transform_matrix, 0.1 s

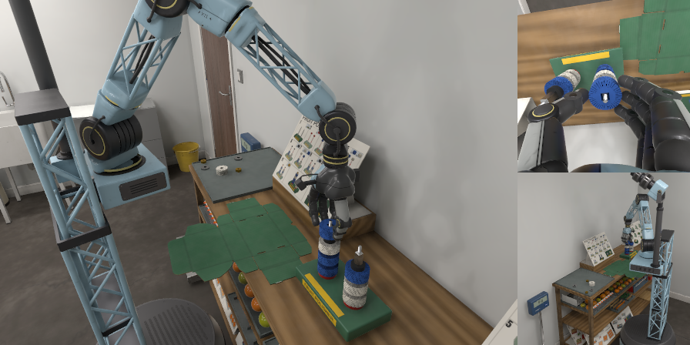R 450 -563 217, -1 -1 -100, 36 93 -1, 56, tips 0 -38 176, 30 32 177, 0 41 179, -30 32 177. Base. Camera -86 -1053 740, 48 75 -45, 83 -56 -5
matrix: -0.931 0.364 -0.008 0.450 0.364 0.931 -0.008 -0.563 0.004 -0.011 -1.000 0.217; gripper: 0.056; thumb: 0.000 -0.038 0.176; index: 0.030 0.032 0.177; middle: 0.000 0.041 0.179; ring: -0.030 0.032 0.177
base: 0.000 0.000 0.000

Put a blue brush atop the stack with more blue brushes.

matrix: -0.938 0.347 -0.008 0.452 0.347 0.938 -0.008 -0.547 0.005 -0.010 -1.000 0.251; gripper: 0.066; thumb: 0.000 -0.045 0.175; index: 0.030 0.041 0.177; middle: 0.000 0.047 0.178; ring: -0.030 0.041 0.177
